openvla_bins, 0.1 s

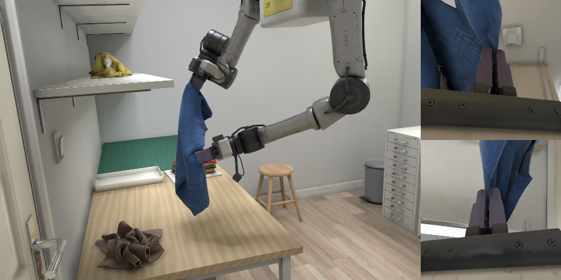R -59 -177 1192, -46 88 11, 49 36 -79, 3. L -33 57 1117, -95 32 4, -8 -12 -99, 3. Base. Camera 576, -6 -97 -22

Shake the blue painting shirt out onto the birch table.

127 130 129 133 118 129 1 130 126 121 119 134 124 1 128 128 128
